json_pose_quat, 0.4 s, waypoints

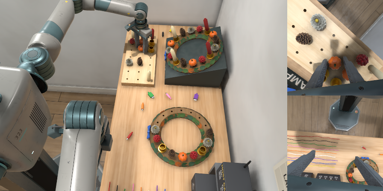R 412 -101 378, 0 0 -100, 0 100 0, 128. L 405 719 48, 0 0 -100, -80 60 0, 52. Base. Camera 578 -341 1091, -9 57 -82, 99 14 -1
{"right": {"position": [0.412, -0.101, 0.378], "rotation": [0.001, 0.000, -1.000, 0.001], "gripper": 0.128}, "left": {"position": [0.405, 0.719, 0.048], "rotation": [0.001, 0.445, -0.896, -0.002], "gripper": 0.052}, "base": [0.000, 0.000, 0.000]}

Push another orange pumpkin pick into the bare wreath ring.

{"right": {"rotation": [0.001, 0.000, -1.000, 0.000]}, "left": {"position": [0.405, 0.719, 0.047], "rotation": [0.000, 0.445, -0.896, -0.002], "gripper": 0.046}}
